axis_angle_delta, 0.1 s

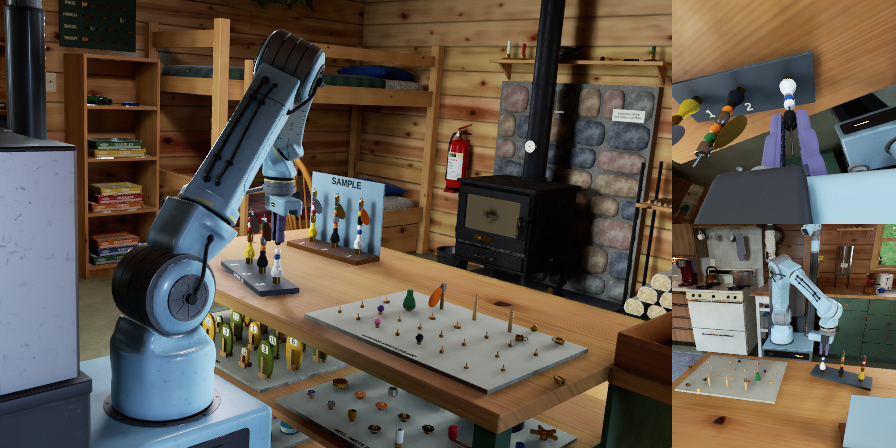R 478 278 118, -1 0 -100, -26 -96 0, 13. Base. Camera -426 -871 432, 67 72 -19, 74 -67 6

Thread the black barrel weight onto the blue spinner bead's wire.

position: 0.0 0.0 -0.7; rotation: -0.06 -0.57 -0.82 0.1; gripper: 0.9
base: 0.0 0.0 0.0
